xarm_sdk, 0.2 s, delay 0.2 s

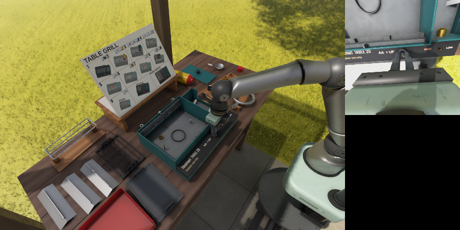R 481 314 110, 0 1 -100, 1 -100 -1, 13. Base. Camera 259 778 775, 48 -46 -75, -74 -66 -7
arm.set_servo_cartesian([481.3, 314.2, 110.4, -179.7, -0.3, 0.8])
arm.set_gripper_position(97)
base.move(0.0, 0.0, 0.0)

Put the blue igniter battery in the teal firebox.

arm.set_servo_cartesian([481.2, 314.3, 99.7, -179.7, -0.3, 0.8])
arm.set_gripper_position(0)
base.move(0.0, 0.2, 0.0)
